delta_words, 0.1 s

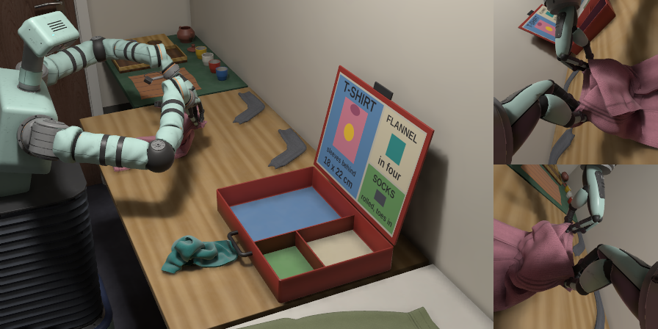R -185 988 1954, 18 98 8, 34 -14 93, 1, tips 13 26 104, 18 39 104, 3 40 106. L -218 978 2059, 18 98 8, -83 11 54, 0, tips 13 -29 105, 18 -41 105, 3 -41 106. Base. Camera 1882, -1 51 86, 100 2 0

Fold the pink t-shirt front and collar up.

R left 15 up 13 near 7 ccw 2 tipright 1 close 1t506540478i496475484m502485491 L left 19 up 14 near 6 tipright 1t506458475i496527483m502515491 B500500500
